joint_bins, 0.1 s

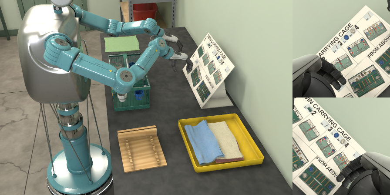R joints 67 19 -60 82 23 -72 52, 644 -95 1026, 21 1 -98, 98 3 21, 43, tips 15 18 124, 21 76 125, 4 75 125. L joints 61 17 -50 83 18 -74 44, 645 101 1024, 21 -1 -98, -98 4 -21, 42, tips 15 -18 124, 21 -75 126, 4 -75 125. Torso joints 366. Base. Camera 254 -1388 1855, 12 79 -60, 99 -15 -1

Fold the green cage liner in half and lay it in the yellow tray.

128 129 128 128 128 128 128 113 128 128 128 128 128 128 128 128 128 128 127 128 128 128 128 128 113 128 128 128 128 128 128 128 128 128 128 127 154 128
